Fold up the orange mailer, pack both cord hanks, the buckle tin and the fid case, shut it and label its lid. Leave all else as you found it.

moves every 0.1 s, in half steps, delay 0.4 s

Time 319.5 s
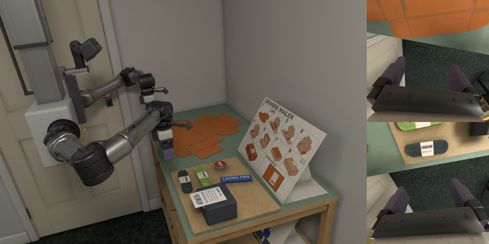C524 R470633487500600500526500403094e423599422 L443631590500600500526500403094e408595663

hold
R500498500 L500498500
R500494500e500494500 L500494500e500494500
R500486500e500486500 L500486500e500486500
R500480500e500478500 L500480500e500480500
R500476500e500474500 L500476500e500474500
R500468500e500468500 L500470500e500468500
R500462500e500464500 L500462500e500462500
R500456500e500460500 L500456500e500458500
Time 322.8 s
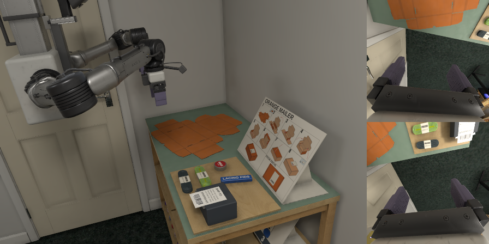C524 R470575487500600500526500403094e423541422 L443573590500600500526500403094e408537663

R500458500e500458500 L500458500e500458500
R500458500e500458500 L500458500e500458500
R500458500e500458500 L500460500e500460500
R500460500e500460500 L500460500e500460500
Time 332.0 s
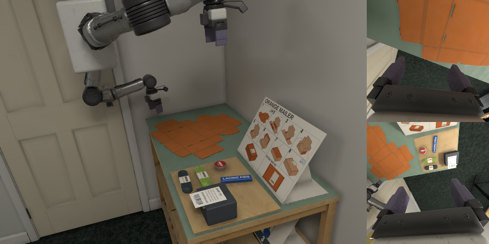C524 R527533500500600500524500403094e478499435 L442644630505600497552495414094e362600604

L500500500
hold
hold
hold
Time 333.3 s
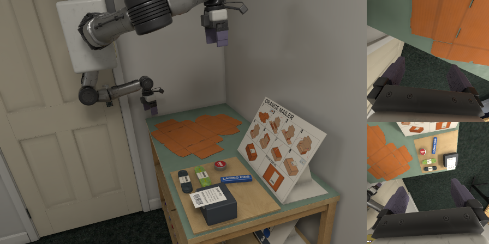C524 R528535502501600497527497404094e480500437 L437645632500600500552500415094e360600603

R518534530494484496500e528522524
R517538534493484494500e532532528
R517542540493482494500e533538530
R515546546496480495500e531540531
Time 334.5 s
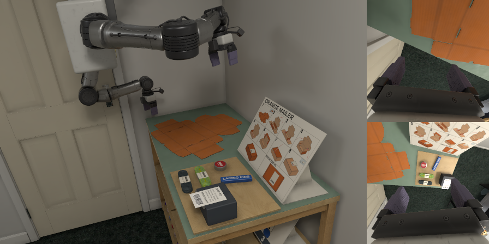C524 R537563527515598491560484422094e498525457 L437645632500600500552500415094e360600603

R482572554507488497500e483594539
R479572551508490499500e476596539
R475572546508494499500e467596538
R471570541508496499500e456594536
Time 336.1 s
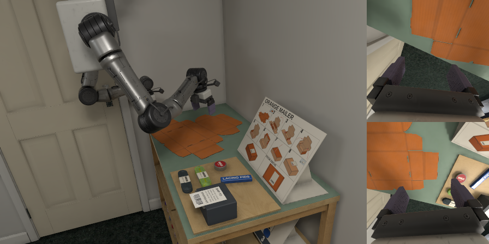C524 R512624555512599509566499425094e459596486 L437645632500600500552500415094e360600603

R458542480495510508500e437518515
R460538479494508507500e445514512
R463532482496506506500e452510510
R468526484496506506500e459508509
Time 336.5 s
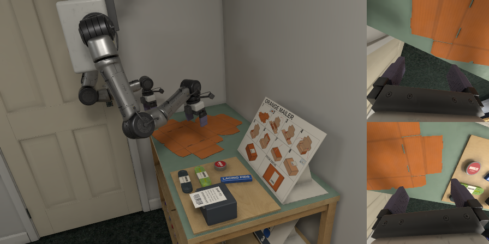C524 R502635550507600506559501419094e443603490 L437645632500600500552500415094e360600603

R475522486495506504500e467506508
R481518488497504503500e474504505
R486510492497502503500e484502504
R492504497
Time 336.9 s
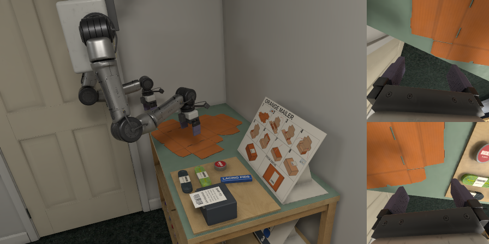C524 R494642546502600502554501416094e432605492 L437645632500600500552500415094e360600603

hold
hold
R500514500500502500460 L500514500500500500460
R498528501500502500460 L500526500500500500460
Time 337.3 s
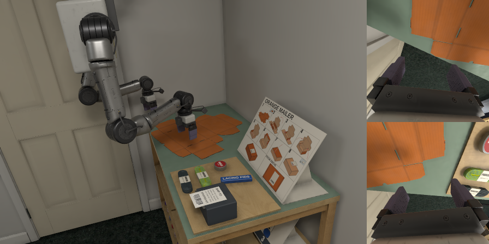C524 R491645544500600500553500415094e428606493 L437645632500600500552500415094e360600603

R497536499500500500460 L498536501500500500460
R497540499 L498540501500500500460
R497544499502502499460 L500544500500500500460
R497546499502502499460 L500546500500500500460
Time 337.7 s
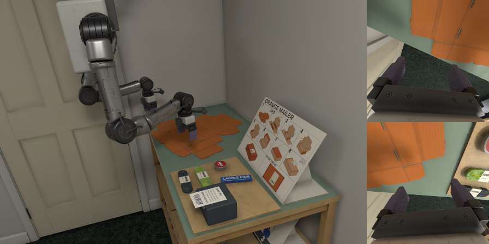C524 R490648544500600500552500415094e427606493 L437648632500600500552500415089e360600603

R497548497500500500460 L500548500500500500460
R497548499500500500460 L500546500500502500460
R497544499500502500460 L498544501500502500460
R499542498500502500460 L498542501500500500465
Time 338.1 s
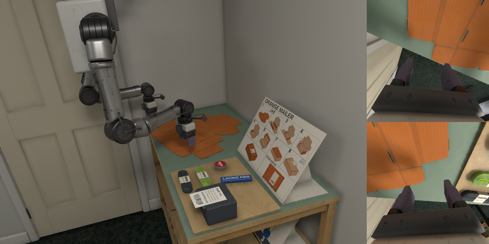C524 R490658544500600500552500414058e426606493 L436658632500600500552500415053e361600604

R500538500 L500538500
R500532500 L502534499
R500528500 L500528500
R500524500 L498524501
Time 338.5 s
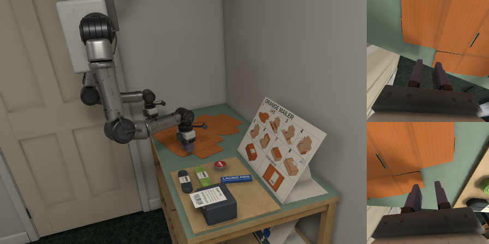C524 R489668544500600500551500414022e426606495 L436668632500600500552500414017e362601605

R501522502 L500522500
R500520500 L500520500
R500512500 L500512500
hold
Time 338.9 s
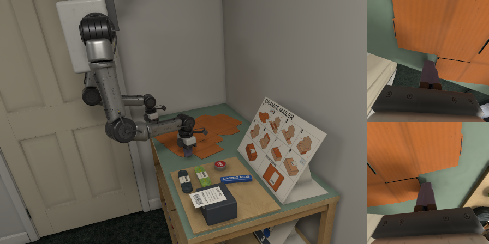C524 R489675544500600500551500414000e427607496 L436675632500600500552500414000e364602606

R499512498
hold
R500510500 L499512498
R501506504500498500500 L502506495
R502500510 L505500490500498500500
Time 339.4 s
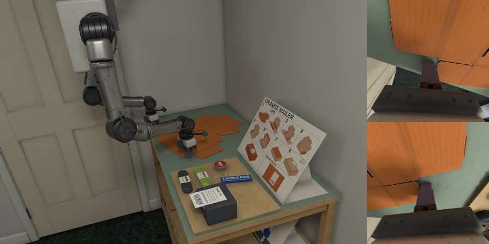C524 R489676544500600500551500414000e427606497 L436676632500600500552500415000e364602606

R499500515 L507500485
R493498511 L508500488
R477498500500504500500 L504500499500506500500
R457500493502512499500 L504500505498514501500
R440502488502518499500 L505500507497520499500
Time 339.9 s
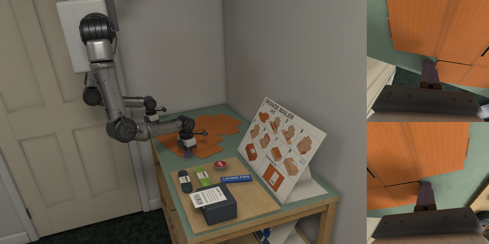C524 R490676545500600500551500414000e427607498 L437676630500600500553500415000e365602605

R434500489501522502500 L505500509499522498500
R432500489501522502500 L507500508499522498500
R433500491503522501500 L510500509497522499500
R438500494503520501500 L511500507497520499500
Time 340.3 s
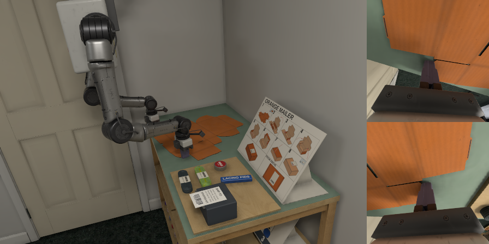C524 R482676543501600500545499411000e420607495 L437676632499600500545501411000e365602608

R448500498501516502500 L510500503499516498500
R469500503501510502500
R486498508 L505498492
R495488508 L505488490497502499500
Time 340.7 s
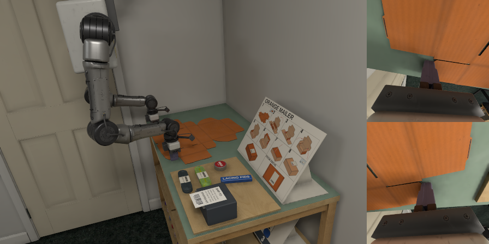C524 R469676540501600500530499404000e406605493 L439676635499600500530500405000e365603614

R495478510 L504478488
R495468515 L503470484
R494464517 L504464481
R492462524 L505462474
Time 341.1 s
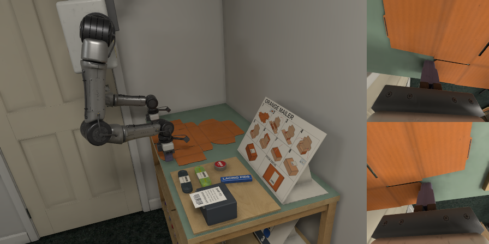C524 R465675539501600499525499403000e402604493 L439675635500600501526501403000e364603616

R492466524 L505466474
R499486498 L500488500
R506512472 L493514526
R506544470 L492544529
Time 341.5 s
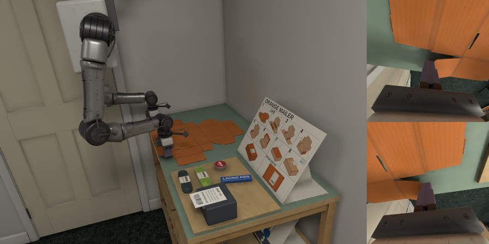C524 R464667542501600499525499403000e401604494 L440667633500600501526501403000e363602614

R502562489 L498560511500500500500
R500540504 L501540497
R499504513 L503504486
R494470517 L504470481
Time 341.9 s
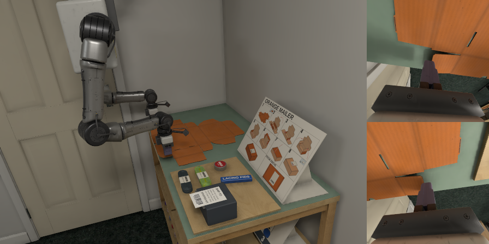C524 R465670539500600500525500403000e401604492 L439670636500600500526500403000e363602616

R493448520 L505448479
R491446533 L509446467
R488452543 L512454457
R488462552 L512462448
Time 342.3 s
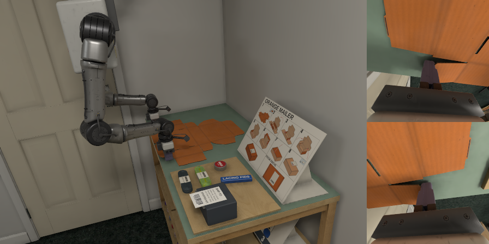C524 R465672540500600500525500403000e402604493 L440672634500600500526500403000e364603615

R485474557 L514474441
R484488566 L516488434
R482504571502500499500 L518504429497500499500
R482522567510500503500 L518522433490500497500
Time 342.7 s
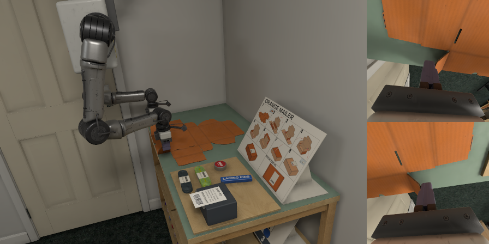C524 R462662549500600500526500403000e399605498 L442662626500600500526500403000e363602609

R483538558519500504500 L516538440483500496500
R488552547521500505500 L514554452479500495500
R492554531519500506500 L508554469479500495500
R505510502 L503508501
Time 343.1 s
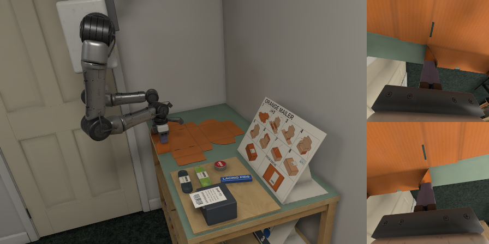C524 R458662564499600503525503403000e399605508 L446662611501600497526497403000e366601602

R515456473502500499500 L501456530500500500500
R529430459496500500500 L506430549505500502500
R544428458493500498500 L518428559507500502500e513506517
R571450473493500498500 L549450561507500502500
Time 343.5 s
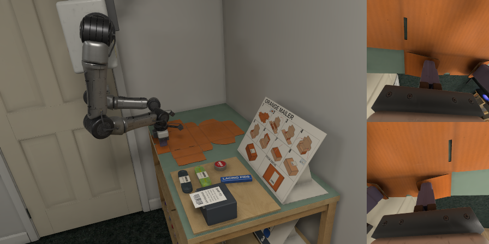C524 R457670570496599515525516404000e400605510 L448670605504599484525484405000e368602601

R594478482493500498500 L573478558507500502500
R605500484493500498500 L584498564507500502500
R601512479493500498500 L579512568507500502500
R597518474493500498500 L574518570507500502500
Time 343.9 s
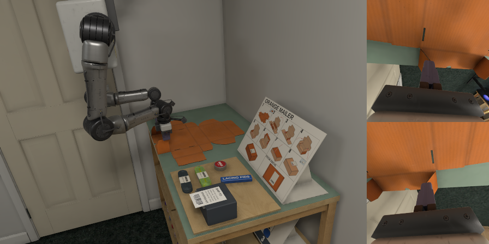C524 R467657563497599511525512404000e405606507 L452657616503599489526488404000e372603606

R599518473493500498500 L574518570507500502500
R600518475495500498500 L574518570507500502500
R600520475495500498500 L574520570507500502500
R589532475493500498500 L567532564506500500500
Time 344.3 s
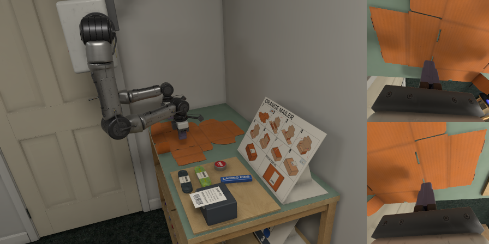C524 R489658558498600506525506403000e423607509 L470658631501600494526494404000e390607616

R576544480495500498500 L557544553504500500500
R544554487 L532554533
R515556494 L511556513502500499500
R499546498 L498544501
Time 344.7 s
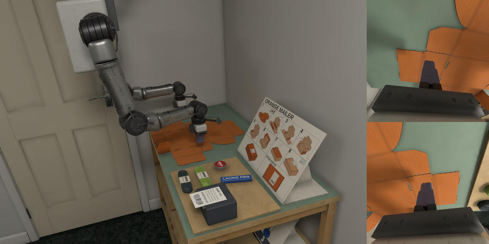C524 R511664553499600501525502403000e441605511 L486664647500600499526499403000e408606626

R497530499 L497528499
R500512500 L502512499
hold
hold
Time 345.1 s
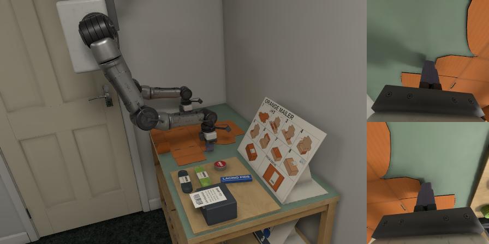C524 R517675551500600501525501403000e449603514 L490675651499600500526500403000e415604630

R496502506 L502502493
R491500510 L501500487
R490500514500502500500 L502500482
R492498514 L501498485
R495488510500500500500 L502488489
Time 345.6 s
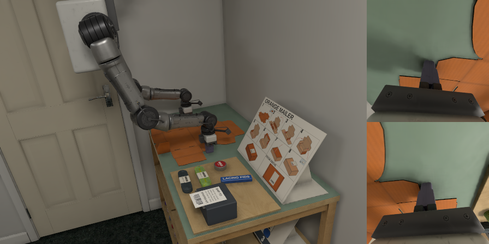C524 R517676551500600500525500403000e449603514 L490676651500600500526500403000e415604630

R496476512 L502478489
R497468514 L503470484
R494464519 L504464481
R492462524 L505462474
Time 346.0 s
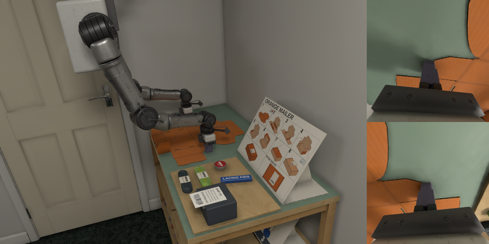C524 R516676553500600499525499403000e448603515 L490676649500600501526501403000e415604629

R492466524 L505466474
R499486498 L499488498
R506512472 L493514526
R506544470 L492544529
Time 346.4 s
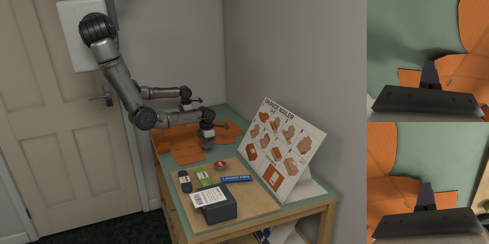C524 R515669554500600499525499403000e446604515 L491668647500600501526501403000e413605627

R503562490 L496560512
R500540504 L500540496
R499504513 L503506486
R496470517 L506470481
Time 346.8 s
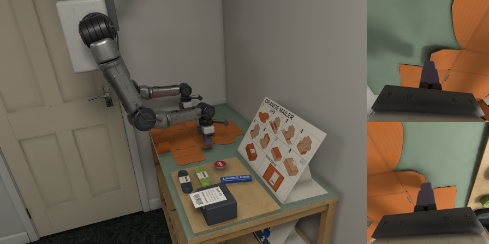C524 R516668552500600500525500403000e446604513 L490668649500600500526500403000e414605629

R493448522 L505448479
R489446534 L507446467
R488452543 L510454458
R488462552 L514464448
